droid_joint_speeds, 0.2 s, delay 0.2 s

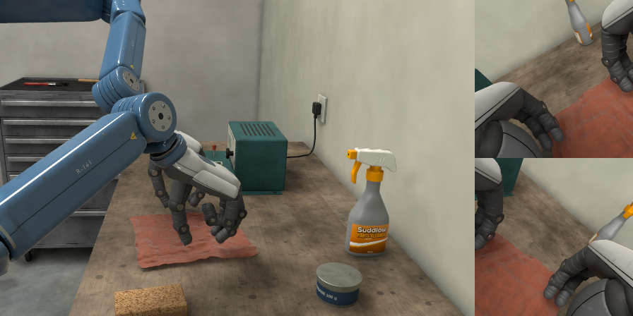R joints 44 29 -52 107 37 -77 35, 728 -32 56, -5 8 -100, 92 39 -1, 44, tips 21 34 176, 34 99 178, 9 99 178, -14 57 94, -30 55 85. L joints 97 39 -121 122 39 -72 117, 667 134 58, 3 -8 -100, -97 -26 -1, 38, tips 22 -38 175, 33 -97 177, 9 -96 177, -14 -57 91, -30 -56 82. Torso joints 467. Camera 762 -856 469, 3 95 -30, 100 -2 4

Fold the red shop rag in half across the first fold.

[-0.01, 0.00, 0.00, 0.00, -0.01, 0.01, 0.00, 0.68, 0.000, 0.000, 0.000, 0.000, 0.000, 0.000, 0.000, 0.000, 0.000, 0.000, 0.000, 0.000, 0.000, 0.000, 0.000, -0.01, 0.00, 0.00, -0.01, -0.01, 0.00, 0.00, 0.68, 0.000, 0.000, 0.000, 0.000, 0.000, 0.000, 0.000, 0.000, 0.000, 0.000, 0.000, 0.000, 0.000, 0.000, 0.000, 0.001]
